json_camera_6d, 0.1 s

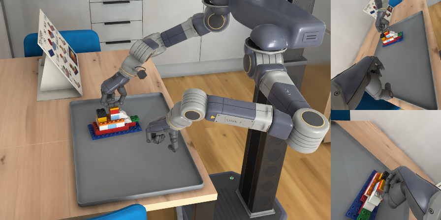R -195 -9 1502, -3 85 53, -94 16 -31, 0, tips 18 40 102, 20 53 103, 6 44 67, -10 41 59, -21 40 54. L -7 112 1240, -3 84 54, 76 37 -54, 26, tips 16 -19 106, 16 -75 107, 7 -43 74, -10 -40 66, -21 -40 59. Base. Camera 907, 2 -84 -54
{"right": {"position": [-0.195, -0.009, 1.502], "rotation": [0.345, 0.510, -0.788, -0.938, 0.159, -0.308], "gripper": 0.000, "thumb": [0.018, 0.040, 0.102], "index": [0.020, 0.053, 0.103], "middle": [0.006, 0.044, 0.067], "ring": [-0.010, 0.041, 0.059], "little": [-0.021, 0.040, 0.054]}, "left": {"position": [-0.007, 0.112, 1.240], "rotation": [0.653, -0.395, 0.646, 0.757, 0.369, -0.540], "gripper": 0.026, "thumb": [0.016, -0.019, 0.106], "index": [0.016, -0.075, 0.107], "middle": [0.007, -0.043, 0.074], "ring": [-0.010, -0.040, 0.066], "little": [-0.021, -0.040, 0.059]}, "base": [0.000, 0.000, 0.000]}

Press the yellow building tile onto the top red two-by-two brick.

{"right": {"position": [-0.194, -0.012, 1.500], "rotation": [0.344, 0.515, -0.785, -0.939, 0.169, -0.301], "gripper": 0.009, "thumb": [0.017, 0.023, 0.116], "index": [0.016, 0.070, 0.116], "middle": [0.006, 0.044, 0.069], "ring": [-0.010, 0.041, 0.062], "little": [-0.021, 0.039, 0.056]}, "left": {"position": [-0.008, 0.113, 1.240], "rotation": [0.652, -0.396, 0.647, 0.758, 0.367, -0.540], "gripper": 0.025, "thumb": [0.016, -0.019, 0.107], "index": [0.016, -0.075, 0.107], "middle": [0.007, -0.044, 0.073], "ring": [-0.010, -0.041, 0.066], "little": [-0.022, -0.040, 0.060]}, "base": [0.000, 0.000, 0.000]}
